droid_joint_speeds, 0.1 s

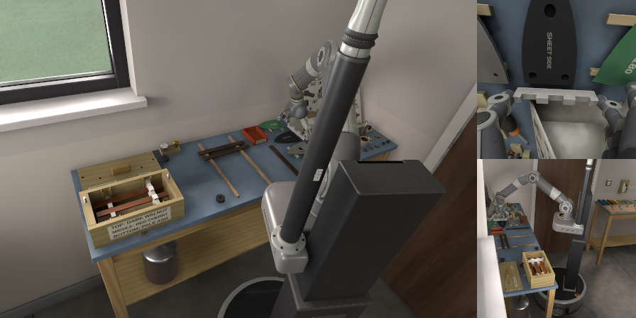R joints 10 51 5 81 -40 50 -24, 729 -143 35, 11 -26 -96, 92 40 0, 133, tips 0 -80 177, 30 113 166, 0 76 179, -30 108 170. Torso joints 820. Base. Camera -500 416 866, 75 -17 -63, -13 -99 11

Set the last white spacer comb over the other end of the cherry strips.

[0.01, -0.13, 0.02, -0.01, 0.01, 0.16, -0.12, 0.23, 0.000, 0.000, 0.000, 0.000, -0.020, 0.014, 0.000, 0.000, 0.000, 0.000, 0.000, 0.000, 0.000, 0.000, 0.000, 0.00]
